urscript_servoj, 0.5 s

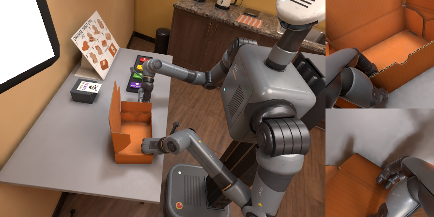R joints 2 25 -5 112 71 -92 114, 480 -127 104, 1 99 -10, 2 -10 -99, 64, tips 17 6 124, 27 86 125, 6 87 125, -16 87 121. L joints -15 24 -42 127 -5 -65 54, 396 55 30, -5 -32 -95, -100 -2 6, 0, tips 17 -38 123, 24 -52 123, 6 -50 123, -13 -49 120. Torso joints 713. Base. Camera 400 525 804, -4 -69 -73, -99 -7 12
servoj([0.0409, 0.4323, -0.0848, 1.9633, 1.2430, -1.6109, 1.9981]) # right
rq_move(85) # right
set_thumb([0.017, 0.006, 0.124]) # right
set_index([0.027, 0.086, 0.125]) # right
set_middle([0.006, 0.087, 0.125]) # right
set_ring([-0.016, 0.087, 0.121]) # right
servoj([-0.2554, 0.4154, -0.7318, 2.2194, -0.0958, -1.1303, 0.9340]) # left
rq_move(255) # left
set_thumb([0.017, -0.038, 0.123]) # left
set_index([0.024, -0.052, 0.123]) # left
set_middle([0.006, -0.050, 0.123]) # left
set_ring([-0.013, -0.049, 0.120]) # left
set_torso([0.713])
set_base([0.000, 0.000, 0.0000])

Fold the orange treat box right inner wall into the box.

servoj([0.0997, 0.5041, -0.2914, 2.0982, 0.9243, -1.6478, 2.1929]) # right
rq_move(86) # right
set_thumb([0.017, 0.007, 0.124]) # right
set_index([0.027, 0.087, 0.125]) # right
set_middle([0.006, 0.088, 0.125]) # right
servoj([-0.2552, 0.4126, -0.7339, 2.1994, -0.0919, -1.1259, 0.9355]) # left
rq_move(254) # left
set_thumb([0.022, -0.074, 0.104]) # left
set_index([0.023, -0.034, 0.115]) # left
set_middle([0.006, -0.042, 0.119]) # left
set_ring([-0.012, -0.045, 0.118]) # left
set_base([0.000, 0.000, 0.0001])
